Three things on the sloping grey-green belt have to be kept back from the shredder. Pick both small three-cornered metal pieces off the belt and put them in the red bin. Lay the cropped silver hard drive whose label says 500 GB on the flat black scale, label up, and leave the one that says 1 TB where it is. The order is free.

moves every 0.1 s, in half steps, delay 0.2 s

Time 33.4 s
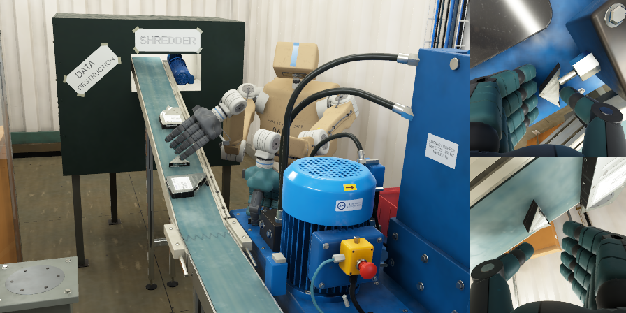C517 R451635713423562483503476403048t500461681i543535684m514535684r486535684l457535684e504654780 L527678658494600499467497406039t500535680i543471684m514471684r486471684l457471684e581629724

Lt500495500i500505500m500505500r500505500l500505500
Lt500499500i500505500m500505500r500505500l500505500
Li500505500m500499500r500505500l500505500
Li500506500m500499500r500506500l500506500
Li500506500r500506500l500506500
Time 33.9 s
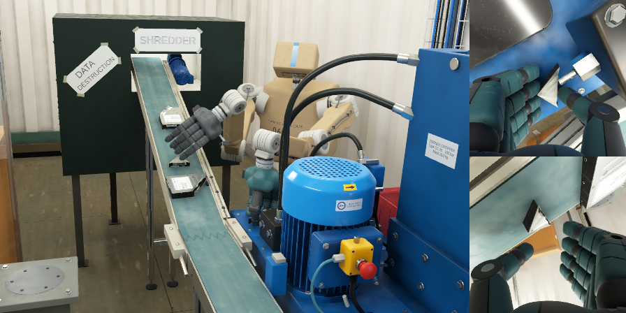C517 R451635713423562483503476403048t500461681i543535684m514535684r486535684l457535684e504654780 L527678658494600499467497406030t500532681i543476684m514476684r486476684l457476684e581629724

Lt500499500i500506500r500506500l500506500
Li500507499r500507499l500507499
L504498507i500507499r500507499l500507499
Li500507499r500507499l500507499
